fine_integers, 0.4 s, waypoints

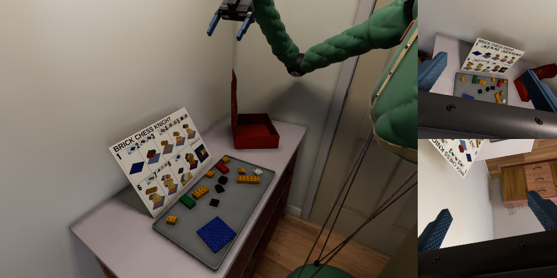R 639 -42 1401, 13 69 -72, -99 7 -12, 110. L 608 542 1471, 65 -41 -64, -15 -89 42, 110. Camera 264 651 1437, 48 -72 -50, -85 -53 -4
63906,-4160,140098,-17125,17474,5653,11000,60759,54240,147067,24885,158,9826,11000

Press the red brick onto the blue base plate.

62937,1132,132098,-20918,13954,3241,11000,60741,54193,147204,24882,156,9840,11000
